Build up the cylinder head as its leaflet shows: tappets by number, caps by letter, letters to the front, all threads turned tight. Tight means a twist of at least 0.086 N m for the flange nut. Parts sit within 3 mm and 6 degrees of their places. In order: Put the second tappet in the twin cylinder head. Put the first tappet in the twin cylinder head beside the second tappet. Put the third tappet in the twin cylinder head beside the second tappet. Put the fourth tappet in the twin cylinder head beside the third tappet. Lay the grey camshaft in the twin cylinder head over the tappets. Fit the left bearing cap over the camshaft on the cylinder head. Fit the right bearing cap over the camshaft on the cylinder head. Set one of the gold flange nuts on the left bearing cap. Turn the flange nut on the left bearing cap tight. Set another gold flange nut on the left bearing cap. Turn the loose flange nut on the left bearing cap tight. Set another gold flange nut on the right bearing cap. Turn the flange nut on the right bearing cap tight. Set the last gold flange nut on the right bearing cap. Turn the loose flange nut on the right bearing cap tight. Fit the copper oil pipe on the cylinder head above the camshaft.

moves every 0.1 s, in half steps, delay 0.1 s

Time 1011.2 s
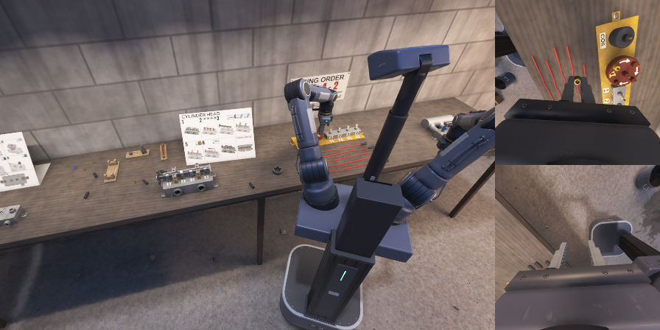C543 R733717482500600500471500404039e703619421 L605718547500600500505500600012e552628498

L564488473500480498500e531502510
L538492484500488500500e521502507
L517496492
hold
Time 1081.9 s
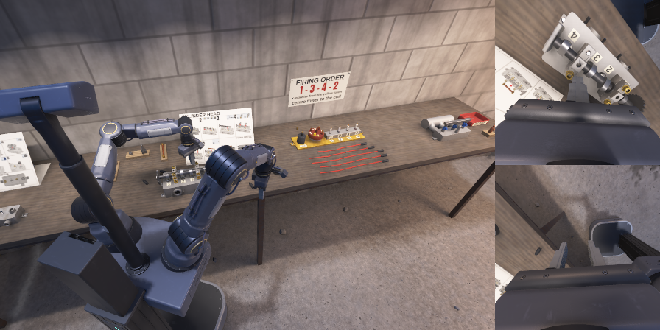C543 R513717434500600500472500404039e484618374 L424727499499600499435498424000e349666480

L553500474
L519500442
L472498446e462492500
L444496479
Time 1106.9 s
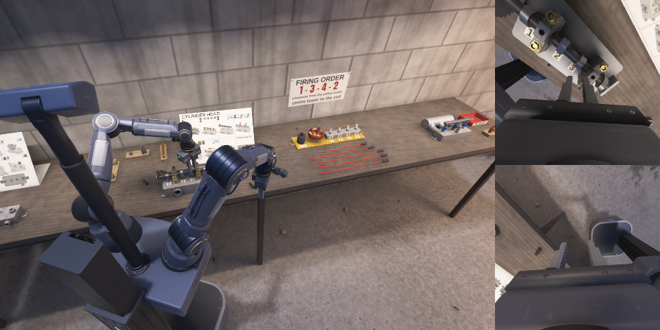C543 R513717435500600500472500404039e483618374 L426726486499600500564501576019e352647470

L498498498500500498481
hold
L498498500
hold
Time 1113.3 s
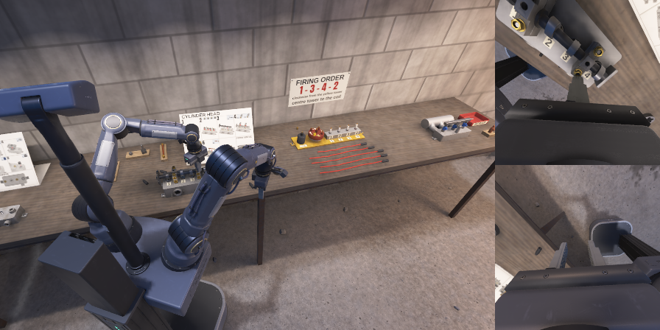C543 R513717434500600500472500404039e483618374 L434727483500600501565500576000e359649471

L461500538
L504500553
L538500533
L551500494e546518505
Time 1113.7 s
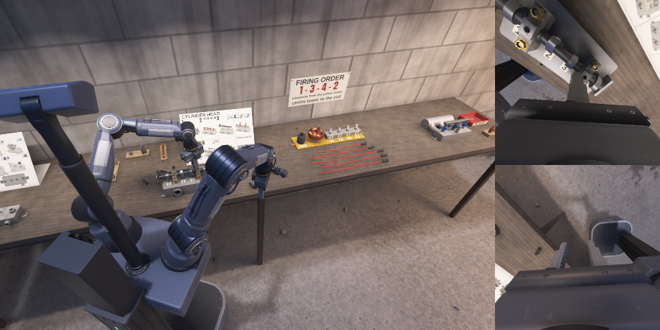C543 R513717434500600500472500404039e484618374 L430727490500600500565500576000e355649472

L533500460e524504499
L490500445e487484492
L470494446498500500519e471478491
L470490446
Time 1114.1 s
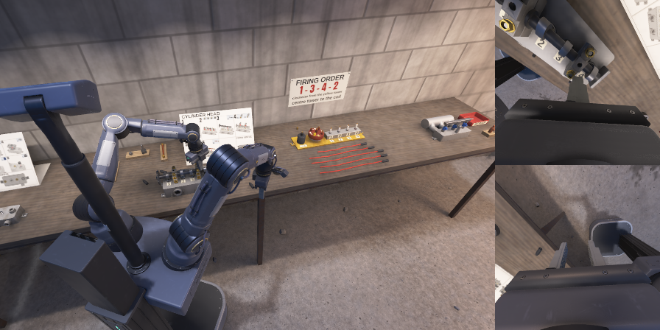C543 R513717435500600500472500404039e483618374 L435727485501600502565498576000e359650471

L487490486
L498494514
L501500522
L501498522500500500500
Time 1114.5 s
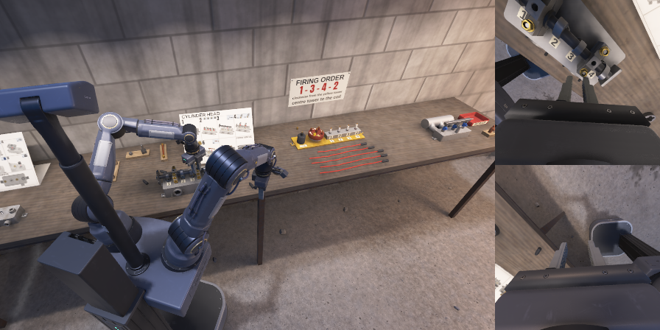C543 R513717434500600500472500404039e484618374 L433726483500600500565500576019e357648470

L500498514
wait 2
L498498500
hold
L498498500500504500500
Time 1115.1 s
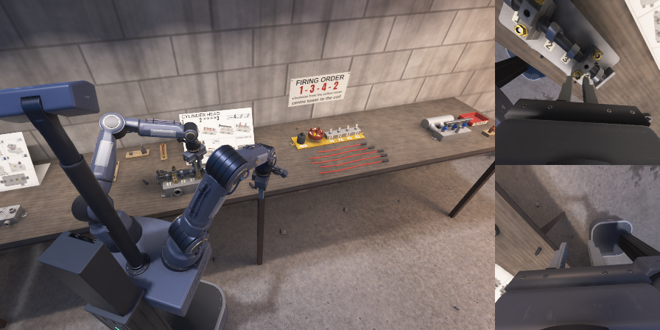C543 R513717435500600500472500404039e484618374 L433726485500600500565500576019e358649471

L498498498500510500500
L496498498500516500500
L496500498500518500500
L496504498502514500500
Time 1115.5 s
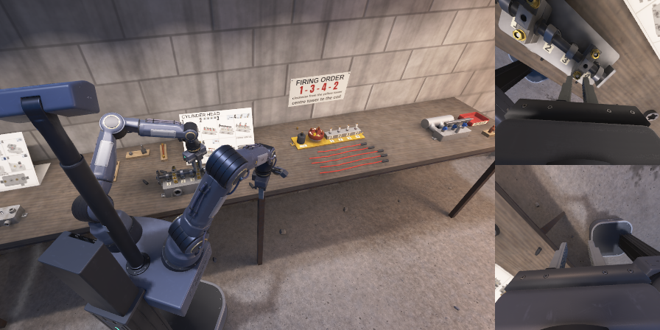C543 R513717435500600500472500404039e484618374 L433726485500600500571500571019e358649471

L498514498
L498514498500502498481
L498508498
hold
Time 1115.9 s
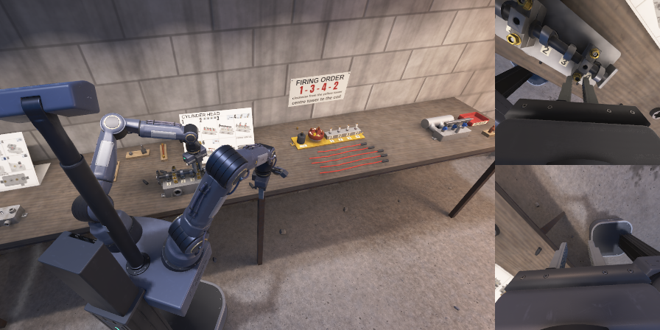C543 R513717435500600500472500404039e484618374 L433728485501600500574499567019e358650472

hold
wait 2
L498498500500502500500
L498498500500510500500
L498498500500518500500e497510506
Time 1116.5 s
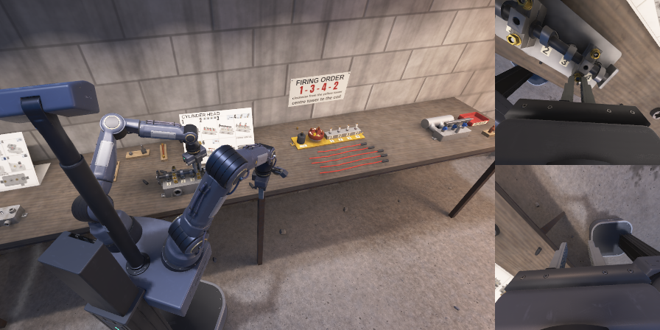C543 R513717435500600500472500404039e484618374 L433729485500600500574500567012e358650472

L498498498500496500500
hold
hold
hold
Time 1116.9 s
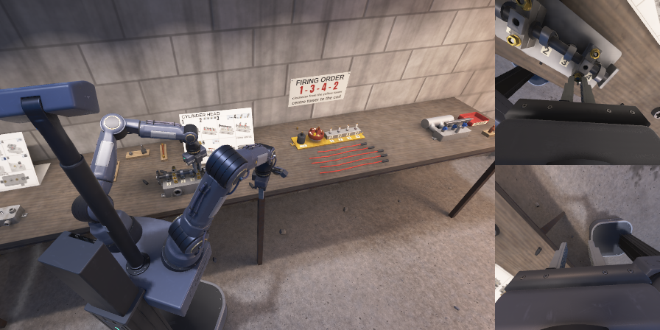C543 R513717435500600500472500404039e484618374 L433729485500600500575500566012e358651472

hold
L498498498500506500500
L498498498500512500500
L498498498500512500500
hold
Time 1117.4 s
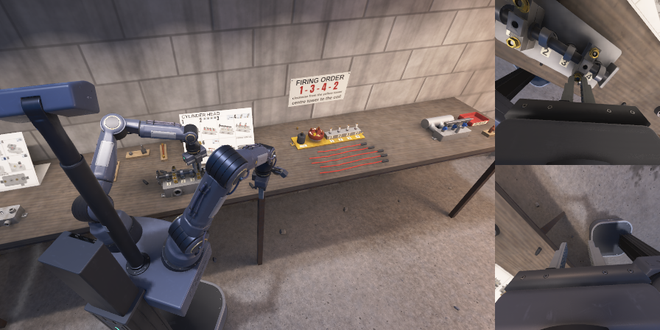C543 R513717435500600500472500404039e484618374 L433729485500600500578500562012e358651472

hold
L498498500500502498510
L498498500500502498507
hold
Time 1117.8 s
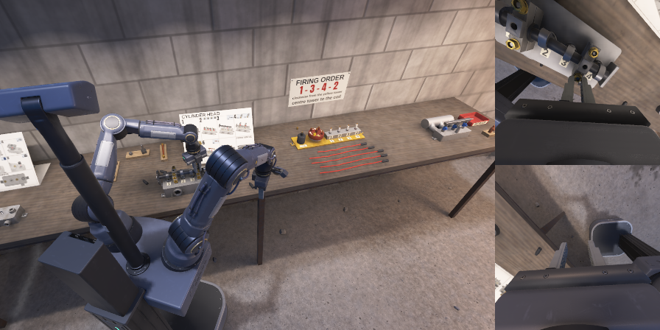C543 R513717435500600500472500404039e484618374 L433729485501600500579500562012e357651472

hold
hold
hold
L496498498
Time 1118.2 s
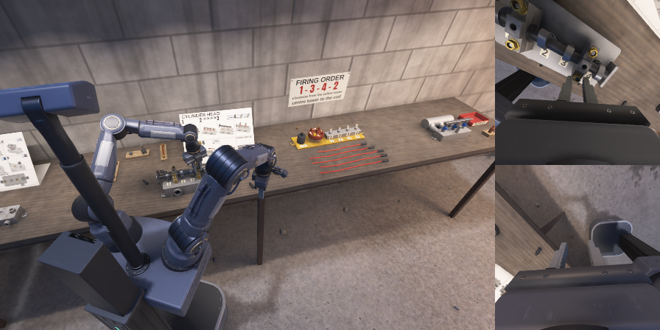C543 R513717435500600500472500404039e484618374 L433728485501600500579499561019e357651472

L496488498
L498480502
L494482513500504500500
L488490531500510500500
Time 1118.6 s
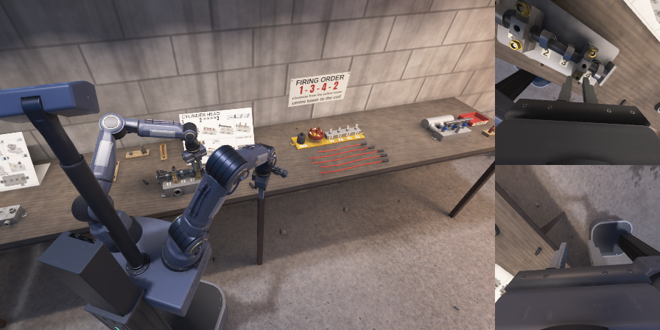C543 R513717435500600500472500404039e484618374 L433726486501600500579499561019e357650472

L480496552500514500500
L477500562500518500500
L479502556502516500500
L486502537502510500500
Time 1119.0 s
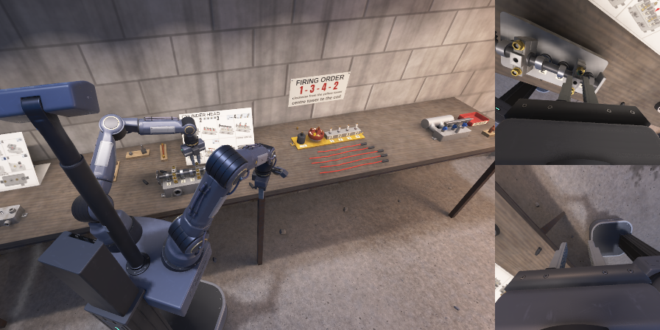C543 R513717435500600500472500404039e484618374 L429725497501600500585499552019e355652473

L492498517500506500500
hold
hold
hold
hold
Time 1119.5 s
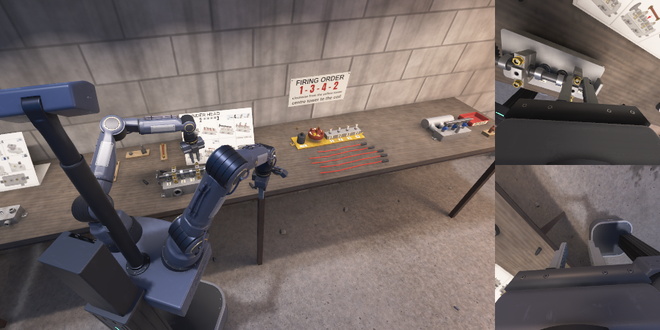C543 R513717435500600500472500404039e484618374 L428726501501600500587500549019e355654474

L498498498502496500500
L498500498502492500500
L498500498500490500500
L498500498500492500500
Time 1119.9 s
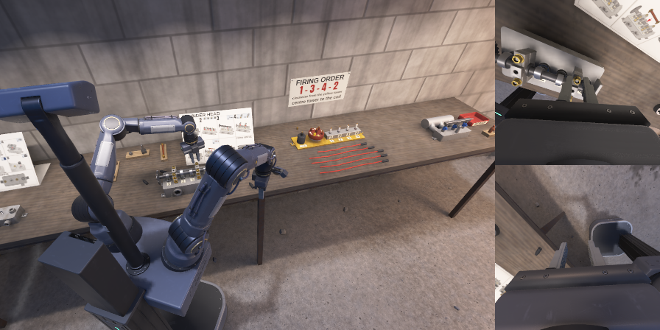C543 R513717435500600500472500404039e484618374 L428726501500600501585499552019e355653474

L498510498
L498518498500498500500e501514508
L498514498
hold
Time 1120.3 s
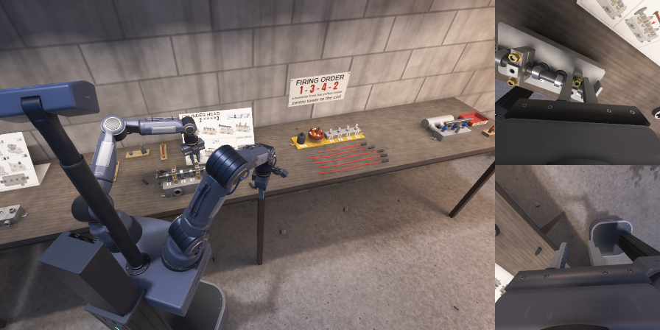C543 R513717435500600500472500404039e484618374 L428728501500600500584500555019e355654474

hold
hold
L498498498500500500481
hold
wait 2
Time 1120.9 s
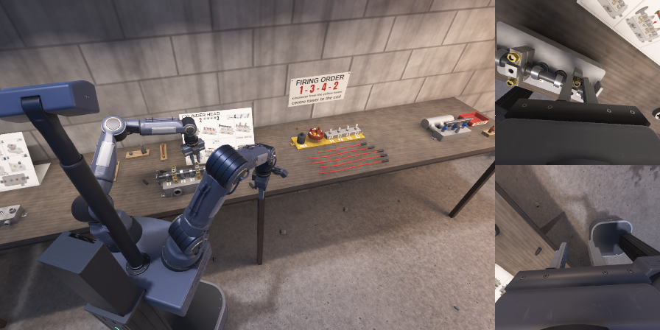C543 R513717435500600500472500404039e484618374 L428729500500600500584500555013e355655475

hold
hold
L498500500500504500500
L498500500500512500500
L498500500502518500500
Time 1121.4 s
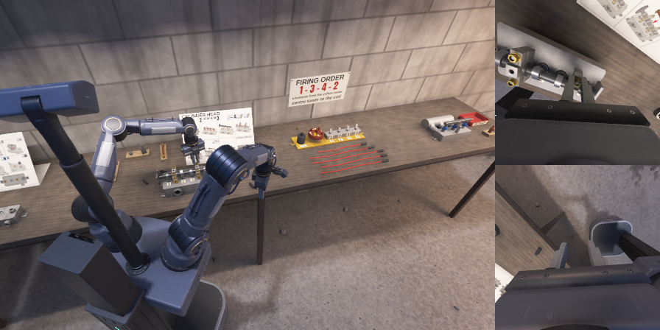C543 R513717435500600500472500404039e484618374 L428729500500600500585500553012e355655475

L500500500502518500500
L500500500500516500500
L498500500500512500500
L498498498500496500500
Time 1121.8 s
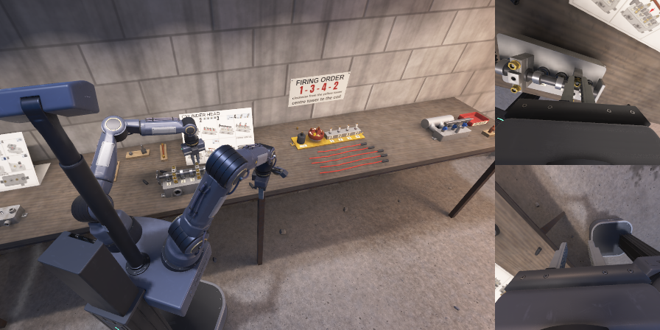C543 R513717435500600500472500404039e484618374 L428729501500600500590500543012e356655475

hold
hold
hold
hold
L498498500500508500500
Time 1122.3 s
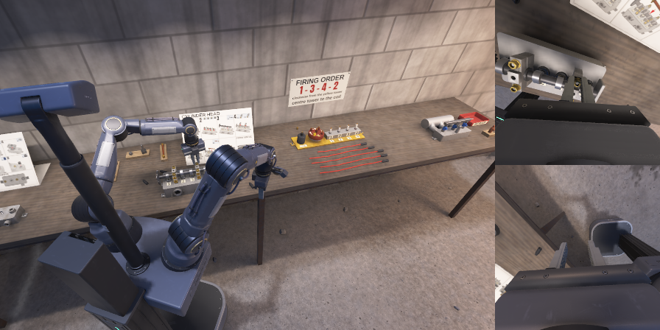C543 R513717435500600500472500404039e484618374 L428729500499600500589500545012e356655475

L498498500500514500500
hold
hold
hold
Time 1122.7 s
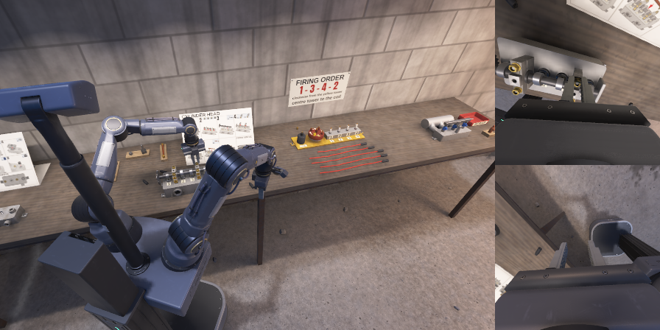C543 R513717435500600500472500404039e484618374 L428729501499600500592500540012e356655475

L498498498500502500510
L498498498500502500509
hold
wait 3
L498492500
